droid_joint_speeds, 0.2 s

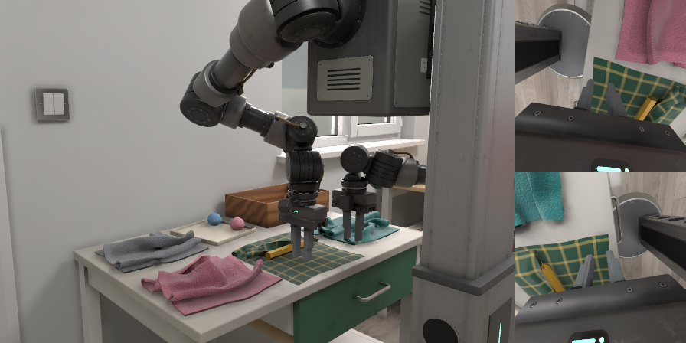R joints -7 21 -52 127 24 -108 -61, 241 -142 62, 0 0 -100, -100 -3 0, 24. L joints 69 -5 -128 119 -68 -35 126, 237 65 62, 0 0 -100, 100 3 0, 24. Torso joints 867. Base. Camera -420 796 410, 74 -66 -15, -67 -74 0

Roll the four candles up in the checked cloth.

[-0.13, 0.04, 0.01, -0.10, 0.03, 0.22, -0.05, 0.78, -0.14, 0.09, -0.11, -0.05, 0.08, -0.17, -0.13, 0.79, 0.000, 0.000, 0.000, 0.00]
